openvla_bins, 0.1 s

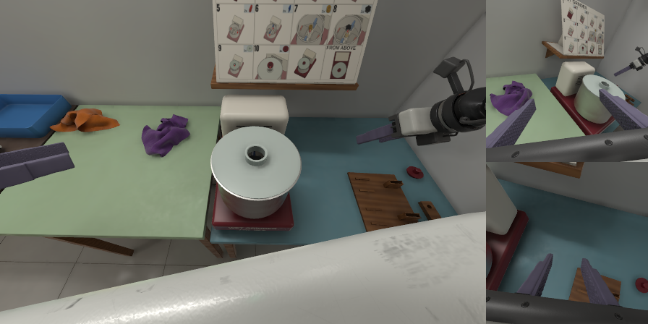R 367 -67 489, -7 10 99, 99 -8 8, 57. L -331 -13 312, 68 -34 65, 73 20 -66, 128. Base. Camera 593, 0 -57 -82

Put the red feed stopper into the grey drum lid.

150 131 133 126 137 143 113 128 128 128 128 128 128 255 128 128 128
